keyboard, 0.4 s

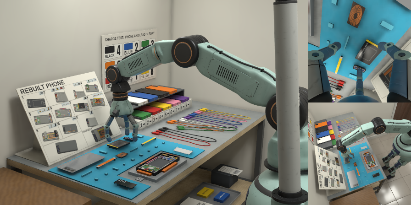R -112 564 1561, 8 99 -6, -77 10 63, 100, tips 0 -58 147, 50 29 147, -50 29 147. Base. Camera 614, 0 26 96, 100 -1 0

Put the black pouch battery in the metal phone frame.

> f3 q1
